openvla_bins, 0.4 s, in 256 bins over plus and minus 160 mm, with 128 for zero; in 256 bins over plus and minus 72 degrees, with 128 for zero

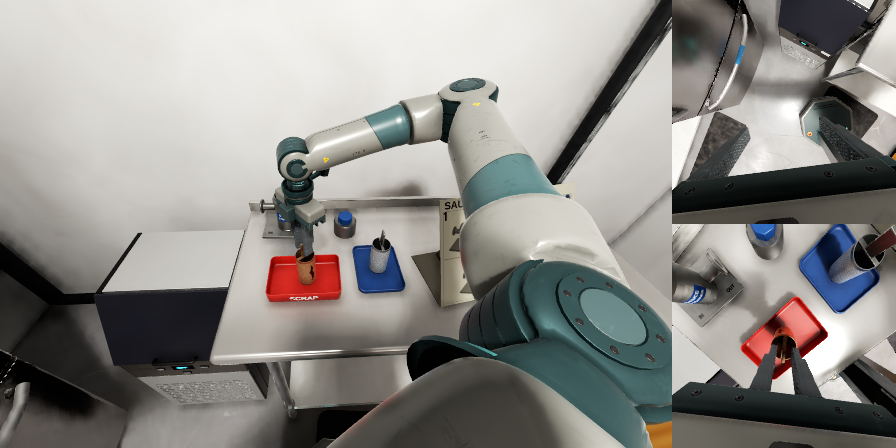R -86 61 699, -1 73 68, 68 50 -53, 26. L -478 292 177, -6 71 70, 79 -40 47, 128. Base. Head -40 44. Camera 1597, 1 -74 -68

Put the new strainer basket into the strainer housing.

128 123 124 128 128 128 64 128 128 128 128 128 128 255 128 128 128 128 128
